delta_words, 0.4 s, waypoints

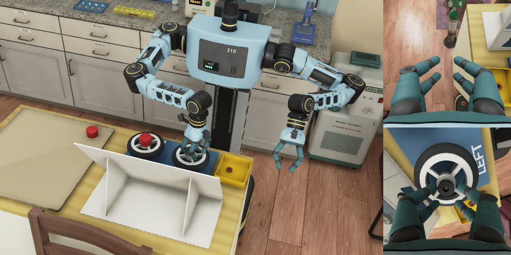R 55 1009 1063, -1 100 0, 68 0 73, 35, tips 19 -25 131, 19 26 131, -19 24 131, -19 -24 131. L 358 971 961, -21 76 -61, -95 0 32, 24, tips 19 20 130, 19 -21 131, -19 -20 131, -19 20 131. Base. Camera 1112, 3 64 76, 100 -4 0

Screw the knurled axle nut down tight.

R right 4 away 17 ccw 61 close 1t500500500i500500500m500501500r500499501 L right 0 open 1i500499500m500500500r500501500 B500500500
